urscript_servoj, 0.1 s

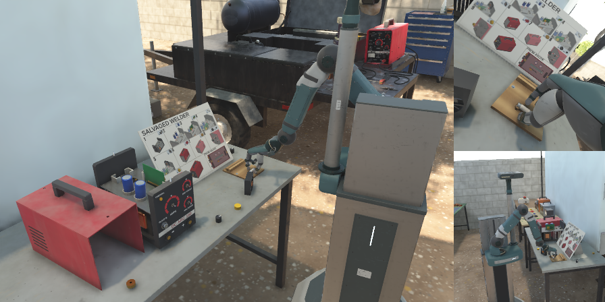R joints -85 38 125 -28 11, 85 527 26, -10 17 -98, 24 96 14, 11, tips 15 28 125, 15 65 125, 6 44 74. Torso joints 568. Base. Camera -1189 46 816, 80 38 -46, 42 -91 -2
servoj([-1.4821, 0.6554, 2.1732, -0.4845, 0.1981])
rq_move(226)
set_thumb([0.015, 0.028, 0.125])
set_index([0.015, 0.065, 0.125])
set_middle([0.006, 0.044, 0.074])
set_torso([0.568])
set_base([0.000, 0.000, 0.0000])

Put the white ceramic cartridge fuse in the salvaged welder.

servoj([-1.4820, 0.6616, 2.1719, -0.4891, 0.1981])
rq_move(230)
set_thumb([0.015, 0.031, 0.125])
set_index([0.015, 0.063, 0.125])
set_base([0.000, 0.000, 0.0005])
